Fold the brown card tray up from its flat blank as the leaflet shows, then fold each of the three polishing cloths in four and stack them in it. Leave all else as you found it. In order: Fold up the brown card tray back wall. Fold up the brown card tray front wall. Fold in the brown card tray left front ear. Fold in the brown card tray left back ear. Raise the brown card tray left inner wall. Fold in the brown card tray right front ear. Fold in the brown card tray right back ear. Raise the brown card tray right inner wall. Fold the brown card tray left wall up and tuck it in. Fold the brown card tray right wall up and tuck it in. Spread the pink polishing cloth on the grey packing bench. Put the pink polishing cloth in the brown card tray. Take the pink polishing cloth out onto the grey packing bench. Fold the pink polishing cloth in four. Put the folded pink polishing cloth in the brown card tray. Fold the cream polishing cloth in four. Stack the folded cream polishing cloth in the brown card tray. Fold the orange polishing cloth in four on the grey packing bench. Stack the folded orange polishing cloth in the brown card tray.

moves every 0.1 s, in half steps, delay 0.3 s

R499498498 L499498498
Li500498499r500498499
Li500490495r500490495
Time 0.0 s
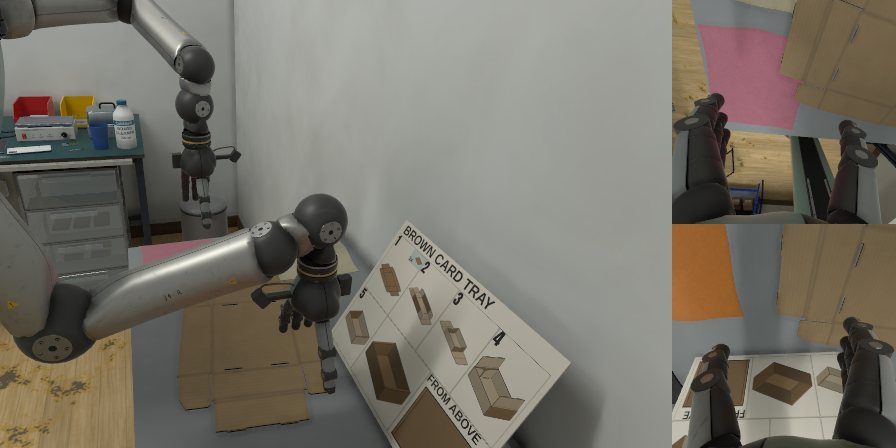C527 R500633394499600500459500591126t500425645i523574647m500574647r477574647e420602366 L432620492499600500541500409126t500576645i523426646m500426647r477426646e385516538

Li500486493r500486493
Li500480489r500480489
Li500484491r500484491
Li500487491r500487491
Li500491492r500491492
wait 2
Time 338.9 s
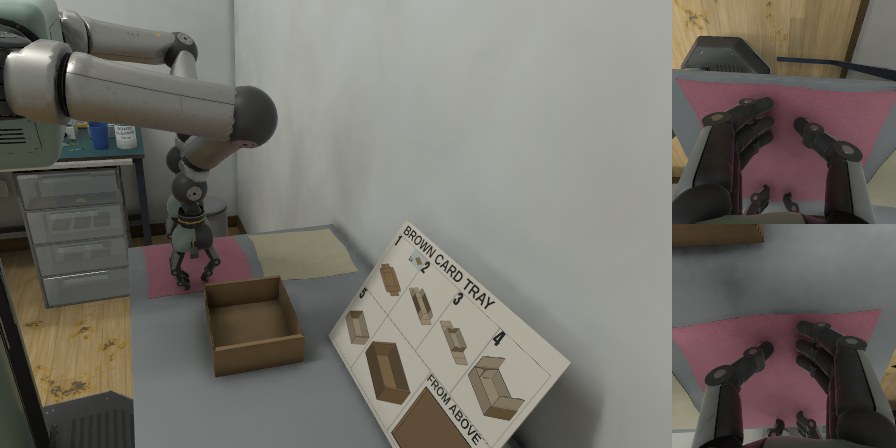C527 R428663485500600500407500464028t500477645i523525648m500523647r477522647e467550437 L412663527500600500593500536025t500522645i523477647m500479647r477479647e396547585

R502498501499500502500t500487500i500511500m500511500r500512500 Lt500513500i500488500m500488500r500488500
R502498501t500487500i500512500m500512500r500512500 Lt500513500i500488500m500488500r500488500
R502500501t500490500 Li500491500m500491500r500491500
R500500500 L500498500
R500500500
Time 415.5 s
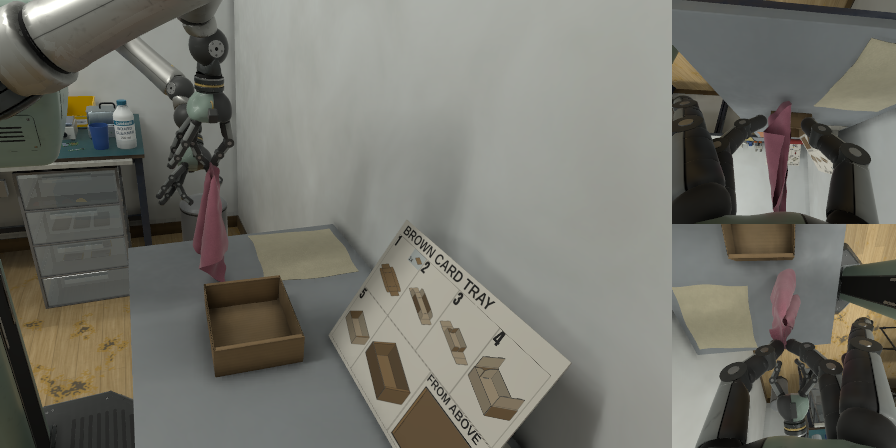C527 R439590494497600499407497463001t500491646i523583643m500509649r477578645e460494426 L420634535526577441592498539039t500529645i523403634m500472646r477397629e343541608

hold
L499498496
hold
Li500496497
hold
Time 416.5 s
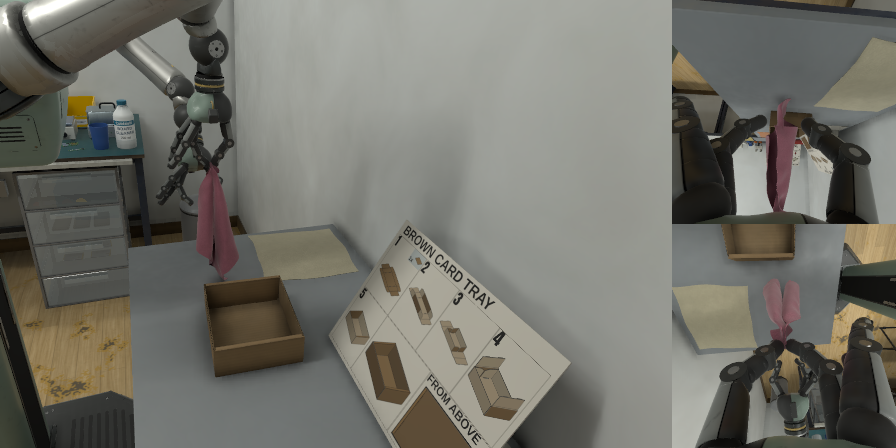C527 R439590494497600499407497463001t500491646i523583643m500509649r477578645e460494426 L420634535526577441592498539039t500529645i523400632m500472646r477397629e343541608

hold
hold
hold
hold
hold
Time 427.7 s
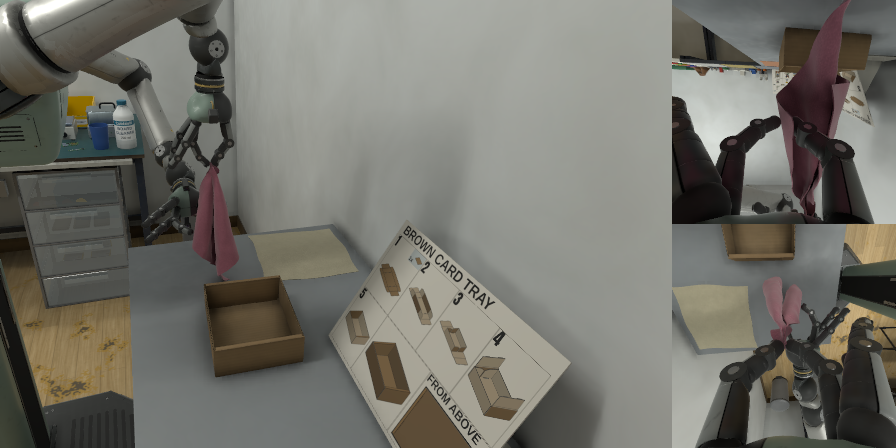C527 R439590494497600499407497463001t500491646i523583643m500509649r477578645e460494426 L428634491539520410592496540004t500512645i523398629m500490647r477397629e358569599

Lt500494499m500507499
Lt500497499m500505498
Lt500493497i500502502m500511495r500502502
Lt500490495i500506505m500516492r500506505
hold
Li500506505r500506505
Li500506505r500506505
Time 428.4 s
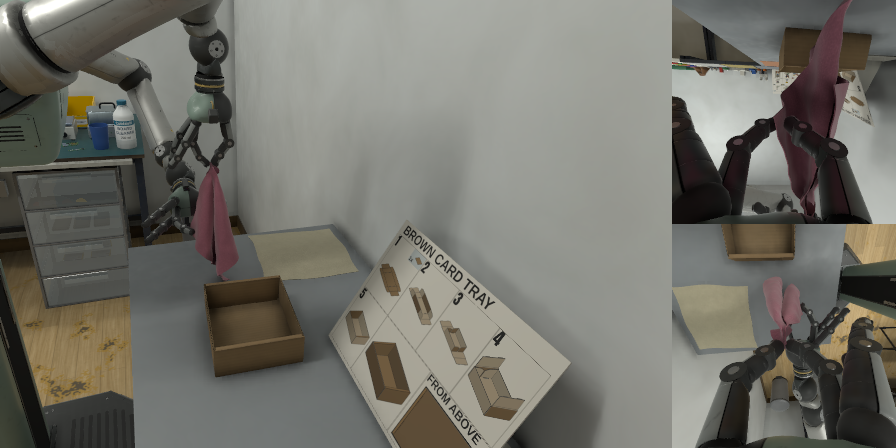C527 R439590494497600499407497463001t500491646i523583643m500509649r477578645e460494426 L428634491539520410592496540000t500508646i523399631m500493648r477399630e358569599

Li500506505r500506505
Li500507505r500507505
L498498499
R502500499 L499498512508500502500
R506502500 L498498529515500506500t500490496i500503501r500504502
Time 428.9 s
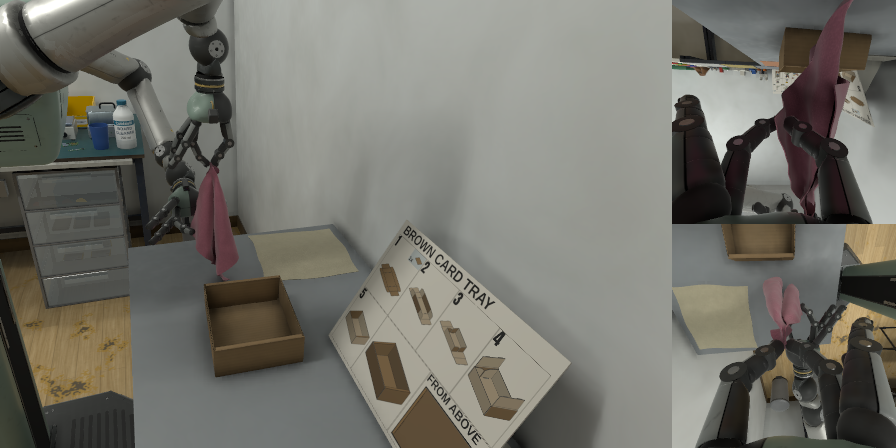C527 R439590494497600499407497463001t500491646i523583643m500509649r477578645e460494426 L428634491539520410592496540000t500508646i523408638m500493648r477408638e358569599

R508506500 L498498539520500510500i500503502r500504502
R508506500 L499496541522500510500i500504502r500505503
R508504500501500498500 L498494543522500510500i500505503r500505503
R511504499 L497492541522500510500i500503501r500505502
R509506498 L499492539522500510500i500503501r500503501
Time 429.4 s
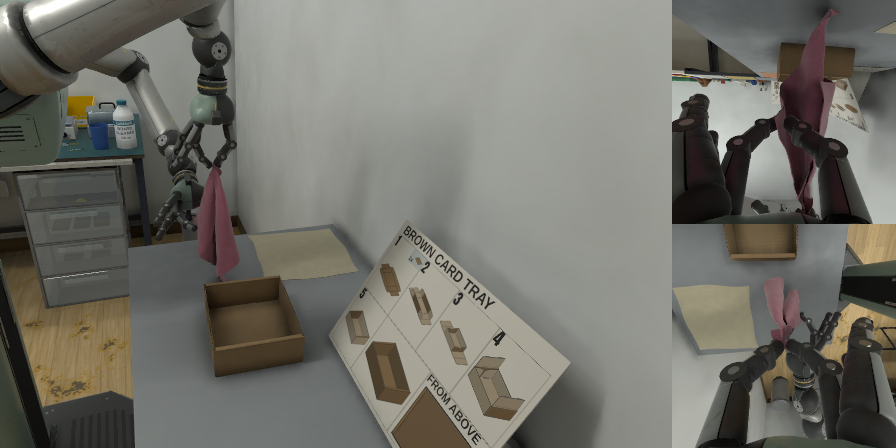C527 R440591494497600499407497463001t500491646i523583643m500509649r477578645e461495426 L428634499538534414592497539000t500508646i523413641m500493648r477414642e355562602

R509506498 L499488539522500510500i500502501r500502501
R511504499 L500486537523500508500i500504502r500503501
R511504499 L500484537523500508500i500504502e502458507
R508506500501500498500 L501482535522500510500i500503501
R508506500 L501480534522500510500
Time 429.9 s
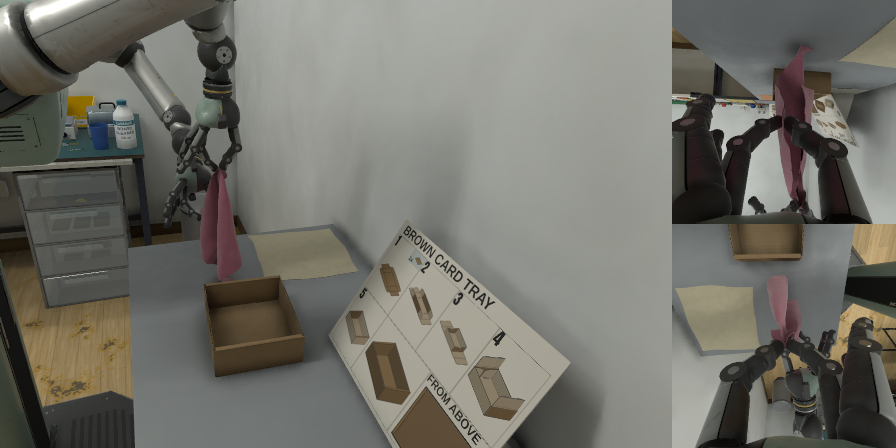C527 R443593495498600499407498462001t500491646i523583643m500509649r477578645e461496426 L427632511535554423592497539000t500508646i523419644m500493648r477419644e352551606

R509504498 L504478532522500510500i500501500
R509504498 L502476532522500510500
R511504499 L504474530522500510500
R511506499 L504472530522500510500
R509506498501500498500 L505470526522500510500
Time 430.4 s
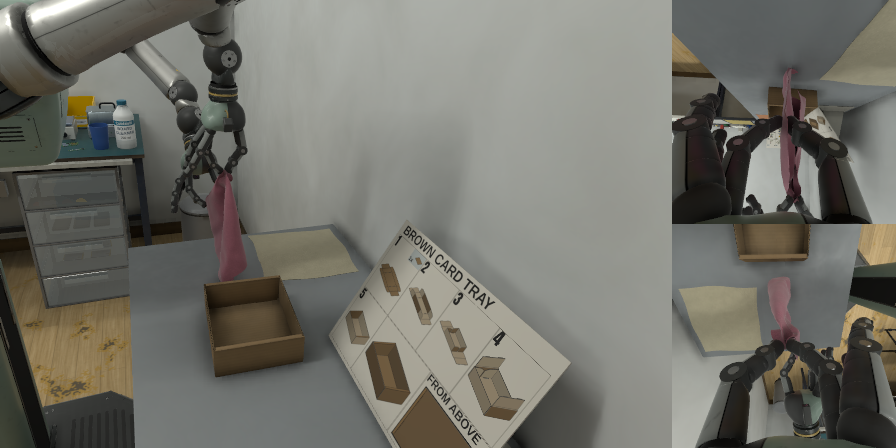C527 R446595495498600499407498462001t500491646i523583643m500509649r477578645e462497427 L428627521529571436592497539000t500508646i523422645m500493648r477422645e352541607

R509504498 L505468526522500510500
R508504500 L506468522522500510500
R510504501 L507466521522500510500
R511504499 L507464519522500510500
R509506498 L509462519522500510500
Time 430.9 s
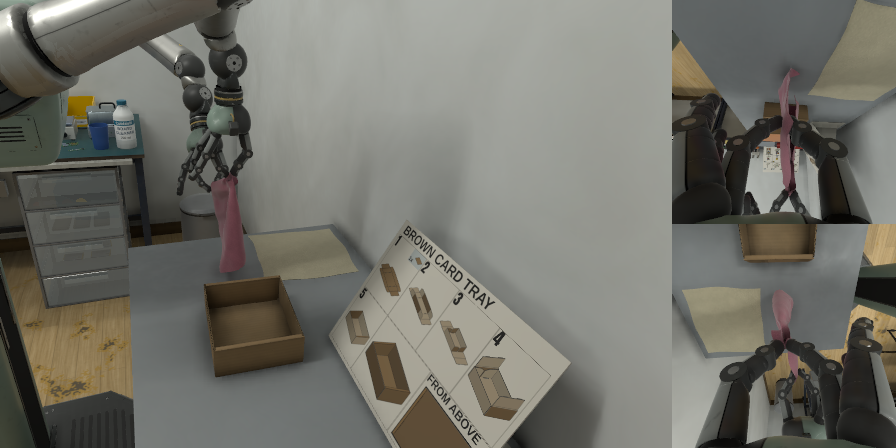C527 R449597496499600500407499462001t500491646i523583643m500509649r477578645e462499427 L430619530522586453592498539000t500508646i523422645m500493648r477422645e357531606

R509506498 L510462515522500510500e545450479
R509504498501500498500 L511462513522500510500
R511504499 L511462511522500510500
R511506499 L512460508522500510500
R509506498 L515460506522500510500
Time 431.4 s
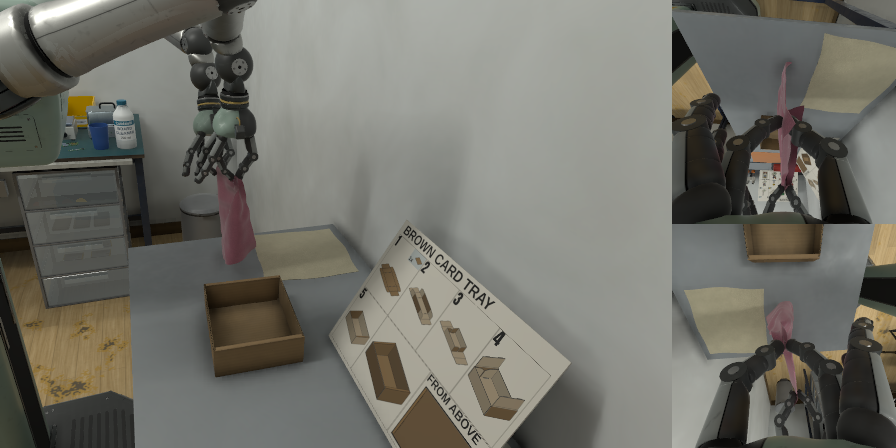C527 R452598496499600500407499463001t500491646i523583643m500509649r477578645e463500428 L433610535514594469592499538000t500508646i523422645m500493648r477422645e367519602

R509504498 L515460504522500510500
R507502498 L510470503517500507500
hold
hold
hold
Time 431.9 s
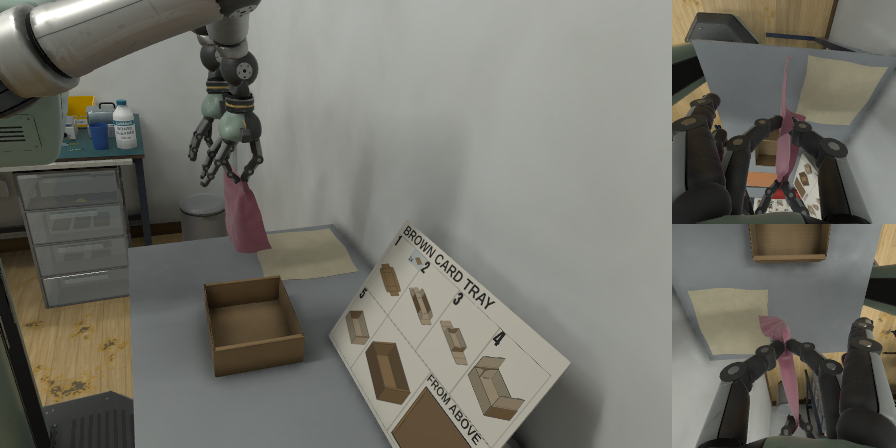C527 R455600497500600500407500462001t500492646i523583643m500510649r477578645e463501428 L437600538506599487593499538000t500508646i523422645m500493648r477422645e378508593

hold
hold
hold
hold
hold
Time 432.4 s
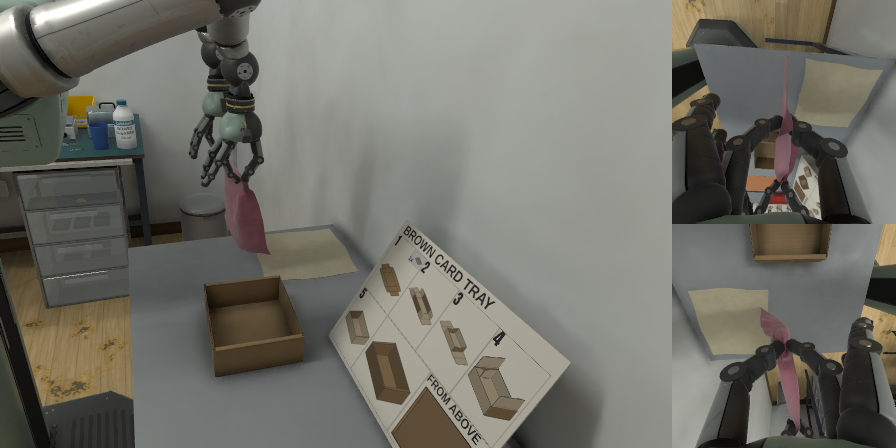C527 R455600497500600500407500462000t500492646i523583643m500510649r477578645e463501428 L436600538506599488593499538000t500508646i523422645m500493648r477422645e378508593

hold
hold
hold
hold
hold
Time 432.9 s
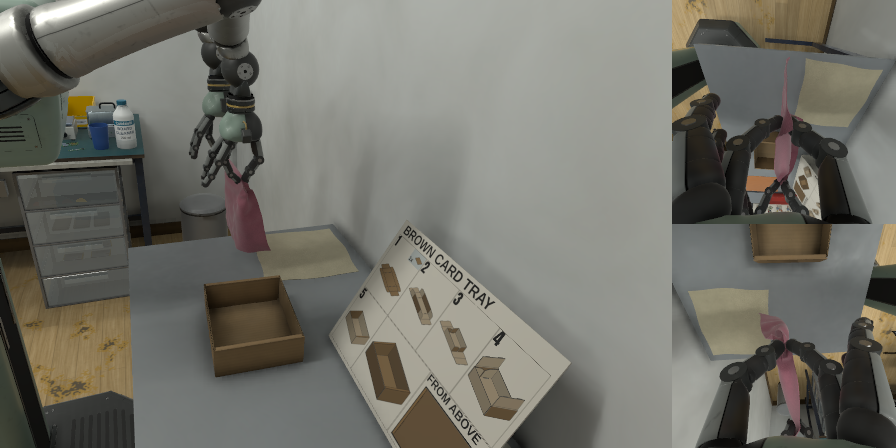C527 R455600497500600500407500462000t500492646i523583643m500510649r477578645e463501428 L436600538506599488593499538000t500508646i523422645m500493648r477422645e379508593

hold
hold
hold
hold
hold
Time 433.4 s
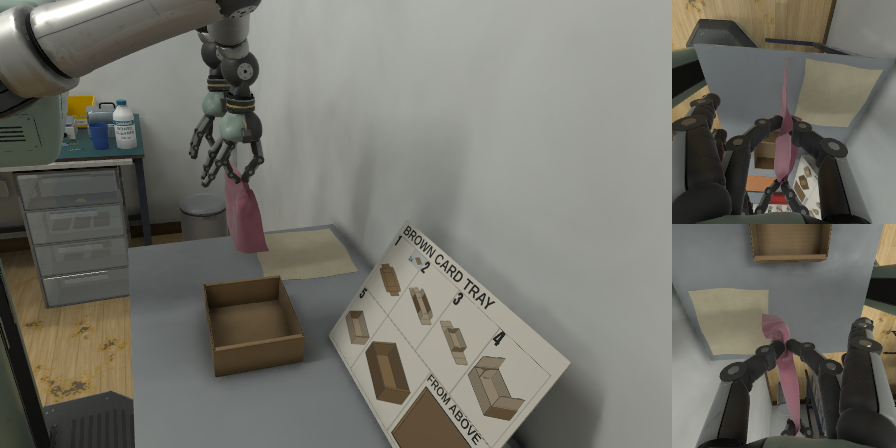C527 R455600497500600500407500462000t500492646i523583643m500510649r477578645e463501428 L436600538506599488593499538000t500508646i523422645m500493648r477422645e379508593

hold
hold
hold
hold
R499498498499514502500
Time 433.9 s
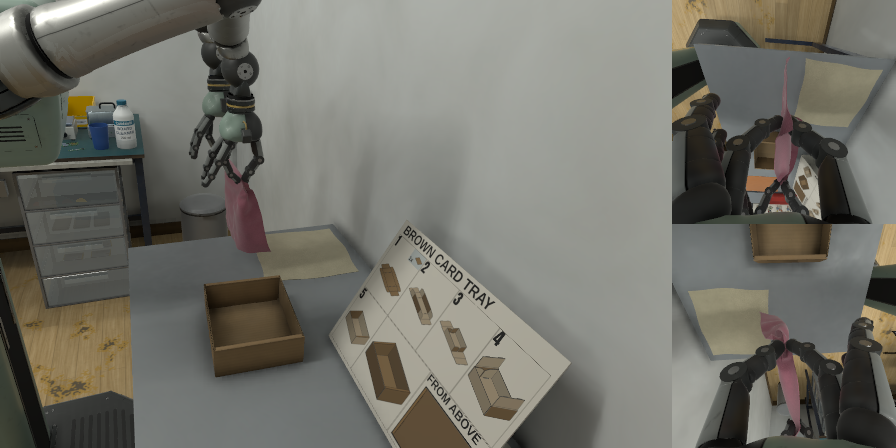C527 R455600497500600500407500462000t500492646i523583643m500510649r477578645e463501428 L436600538506599488593499538000t500508646i523422645m500493648r477422645e379508593

R498498499498528506500
R498500499498532508500
R499500498497532510500e502506501
R501498498497534510500
R498496499500534508500
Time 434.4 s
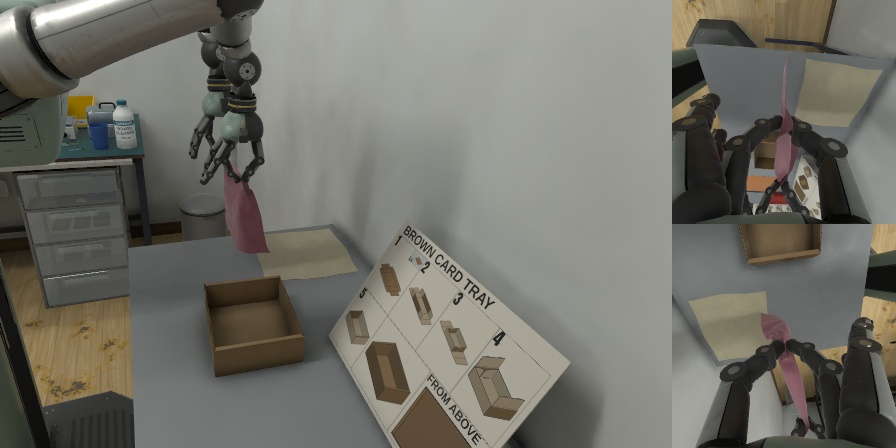C527 R455600497496600499403496478000t500492646i523583643m500510649r477578645e464503428 L436600538506599488593499538000t500508646i523422645m500493648r477422645e378508593

R498498499502532509500
R499500498501532511500
R499500498501532511500
R498498499502532509500
R498498499502534509500
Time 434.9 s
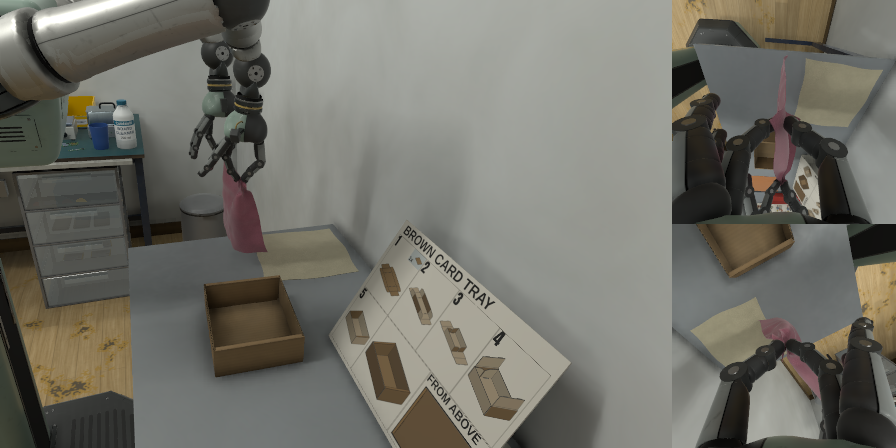C527 R455600497486599502402486512000t500492646i523583643m500510649r477578645e466506425 L436600538506599488593499538000t500508646i523422645m500493648r477422645e378508593

R499500498502534509500
R499498498504532509500
R499498498504532507500
R499500498504532507500
R499498498506532508500
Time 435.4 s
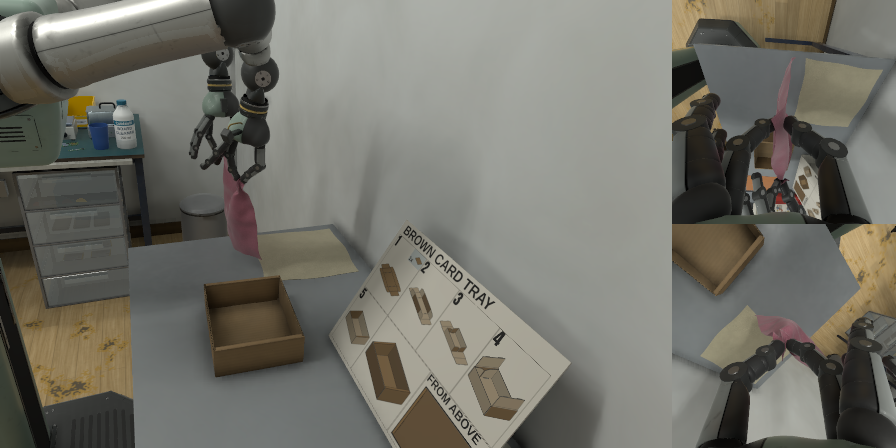C527 R455600498480598508410478538000t500492646i523583643m500510649r477578645e468511419 L436600538506599488593499538000t500508646i523422645m500493648r477422645e378508593

R499498498506532508500
R499498496506532508500
R497500497505532505500
R497500497502534501500e501508482
R496498499500534500500
